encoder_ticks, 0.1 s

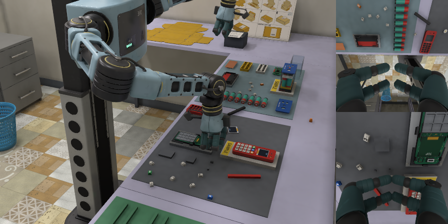R joints 84 46 -102 103 76 -71 -29, 486 -178 849, 12 0 -99, 1 100 0, 0, tips 19 -8 109, 19 7 109, -19 6 108, -19 -7 108. L joints 110 83 -93 122 -75 108 -49, 349 337 1050, -12 0 -99, 0 -100 0, 7, tips 19 12 109, 19 -12 109, -19 -12 109, -19 12 109. Torso joints 690. Base. Camera 713 -1099 1492, -34 81 -48, 92 39 0
3003,2568,889,3215,2909,1235,1713,0,19,-8,109,19,7,109,-19,6,108,-19,-7,108,3299,2994,986,3433,1198,3274,1489,7,19,12,109,19,-12,109,-19,-12,109,-19,12,109,690,0,0,2048

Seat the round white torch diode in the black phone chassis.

2990,2480,890,3223,2887,1218,1812,0,19,-6,108,19,4,107,-19,5,107,-19,-6,107,3300,2994,986,3433,1199,3274,1489,7,19,12,109,19,-12,109,-19,-12,109,-19,12,109,690,0,0,2048
